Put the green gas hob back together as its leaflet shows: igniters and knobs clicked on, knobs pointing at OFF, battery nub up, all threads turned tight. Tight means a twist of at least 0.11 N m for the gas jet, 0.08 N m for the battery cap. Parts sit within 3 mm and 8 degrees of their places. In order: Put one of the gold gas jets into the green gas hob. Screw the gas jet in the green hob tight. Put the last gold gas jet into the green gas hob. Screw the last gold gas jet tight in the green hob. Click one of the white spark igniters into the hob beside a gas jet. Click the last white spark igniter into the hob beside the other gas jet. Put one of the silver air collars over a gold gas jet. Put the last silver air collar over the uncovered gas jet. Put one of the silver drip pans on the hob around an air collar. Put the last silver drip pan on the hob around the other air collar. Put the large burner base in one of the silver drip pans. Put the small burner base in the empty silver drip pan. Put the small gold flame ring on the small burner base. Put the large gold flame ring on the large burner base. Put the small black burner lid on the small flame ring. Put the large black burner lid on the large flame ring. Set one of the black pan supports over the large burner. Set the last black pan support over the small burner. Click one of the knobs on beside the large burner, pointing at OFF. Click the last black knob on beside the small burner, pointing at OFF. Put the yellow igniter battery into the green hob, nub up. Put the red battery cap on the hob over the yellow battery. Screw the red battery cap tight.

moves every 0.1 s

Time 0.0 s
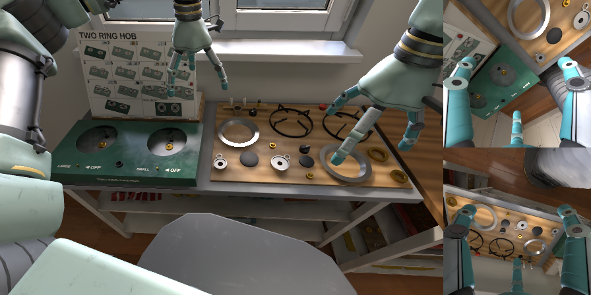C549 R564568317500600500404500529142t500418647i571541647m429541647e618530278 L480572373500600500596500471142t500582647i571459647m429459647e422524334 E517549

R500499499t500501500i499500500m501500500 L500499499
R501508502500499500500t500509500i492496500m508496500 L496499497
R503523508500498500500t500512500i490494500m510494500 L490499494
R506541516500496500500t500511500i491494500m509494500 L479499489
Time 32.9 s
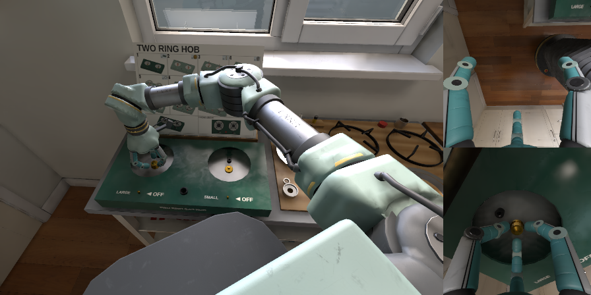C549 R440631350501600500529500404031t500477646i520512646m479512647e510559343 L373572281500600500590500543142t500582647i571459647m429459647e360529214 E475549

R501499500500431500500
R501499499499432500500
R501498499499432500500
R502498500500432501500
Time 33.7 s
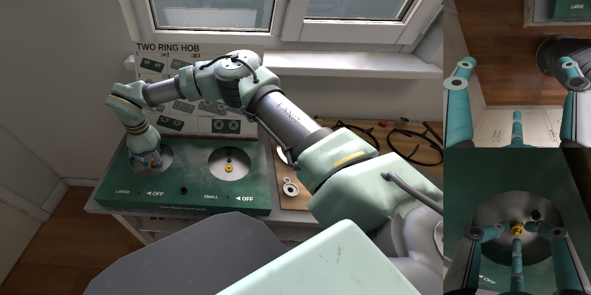C549 R440631350500600500591500541031t500477646i520512646m479512647e508553343 L373571281500600500590500543142t500582647i571459647m429459647e360529214 E475549

R501503499500455500500
hold
hold
hold
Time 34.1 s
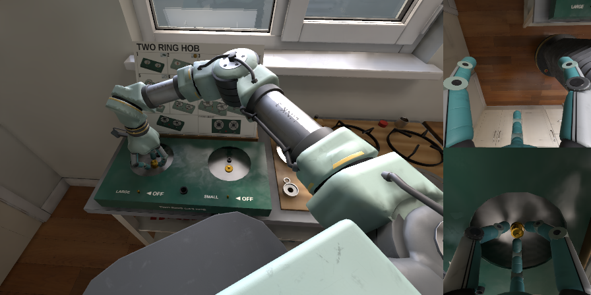C549 R440632350500600500568499573031t500477646i520512646m479512647e508552343 L373571281500600500590500543142t500582647i571459647m429459647e360529214 E475549

hold
Rt500505500i496497500m505498500
R502498499500502500500
R502498499500503500500t500505500i496497500m505498500
R502498499500507501500t500505500i496498500m505497500
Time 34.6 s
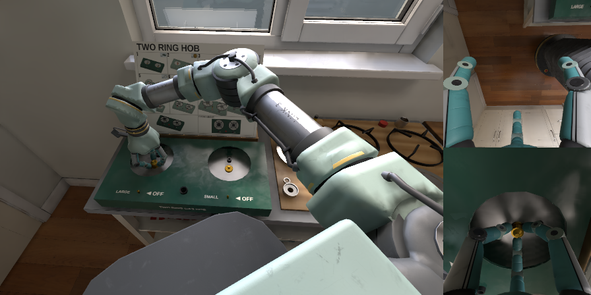C549 R440632350501600500570499572022t500482646i517509647m483510647e508552343 L373571281500600500590500543142t500582647i571459647m429459647e360529214 E475549

R501499499500521501500t500505500i499500500m505497500
R502499500500538501500t500503499i495498498m505497498
R502499500500552500500t500509495i486492492m513492492
R502499500500558500500t500512493i481490489m517490489
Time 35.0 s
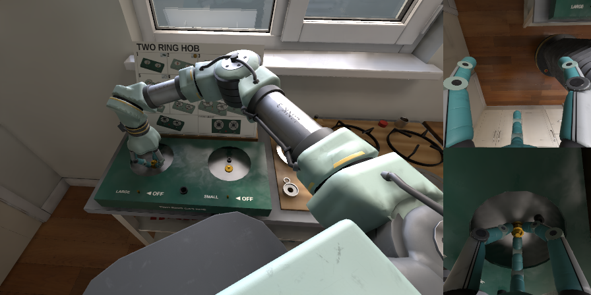C549 R440632350500600500592500540018t500484647i516508647m486509647e508553343 L373571281500600500590500543142t500582647i571459647m429459647e360529214 E475549

R501499500500561500500t500513493
R501498500500561500500t500514492i479491488m518490488
R502498500500561500500t500515492i477490487m520488487
R502498499500561500500t500516491i476489486m521488486e501513500
